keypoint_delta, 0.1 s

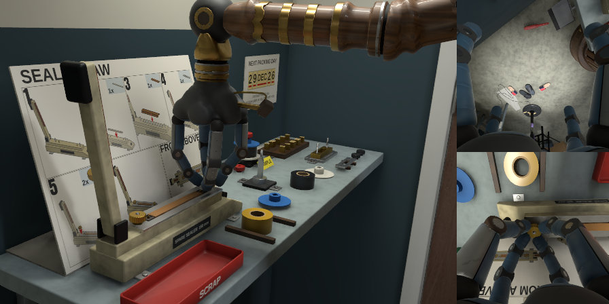R -24 281 843, 0 100 0, -97 0 -22, 16, tips 0 -18 179, 20 7 179, -5 18 178, -16 -4 177. L -305 80 395, 0 100 0, 30 0 95, 195, tips 0 110 179, 110 0 179, 0 -110 179, -110 0 179. Base. Camera 365, 1 26 96, 100 -5 0

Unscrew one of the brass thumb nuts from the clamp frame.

R500500500483500504519499493t500515492i478484487m513483490r514512492 L500500500500500500500500500 B500500500
